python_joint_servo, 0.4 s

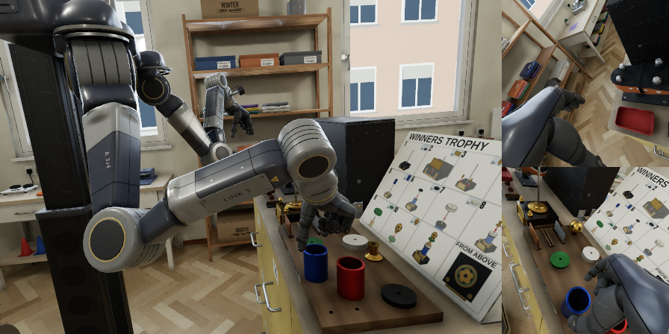R joints 65 31 -49 90 61 -92 -35, 450 -270 105, -16 22 -96, 81 59 0, 41, tips 15 9 124, 15 85 125, 6 44 74, -10 40 66, -21 39 60. L joints 8 39 34 123 -24 -116 -17, 375 429 261, 0 0 -100, -72 -69 0, 96, tips 15 12 123, 21 -106 124, 4 -106 125, -13 -107 122, -28 -104 102. Torso joints 710. Base. Camera 287 -770 361, 9 98 -20, 99 -11 -7
right.servo_j([1.141, 0.541, -0.861, 1.578, 1.061, -1.605, -0.614])
right.gripper.move(0.041)
right.move_thumb(0.015, 0.009, 0.124)
right.move_index(0.015, 0.085, 0.125)
right.move_middle(0.006, 0.044, 0.074)
right.move_ring(-0.010, 0.040, 0.066)
right.move_little(-0.021, 0.039, 0.060)
left.servo_j([0.139, 0.688, 0.586, 2.143, -0.417, -2.018, -0.293])
left.gripper.move(0.096)
left.move_thumb(0.015, 0.012, 0.123)
left.move_index(0.021, -0.106, 0.124)
left.move_middle(0.004, -0.106, 0.125)
left.move_ring(-0.013, -0.107, 0.122)
left.move_little(-0.028, -0.104, 0.102)
torso.move(0.710)
base.move(0.000, 0.000, 0.000)

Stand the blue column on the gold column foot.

right.servo_j([1.145, 0.497, -0.873, 1.522, 1.028, -1.554, -0.683])
right.gripper.move(0.035)
right.move_thumb(0.015, 0.013, 0.124)
right.move_index(0.015, 0.081, 0.125)
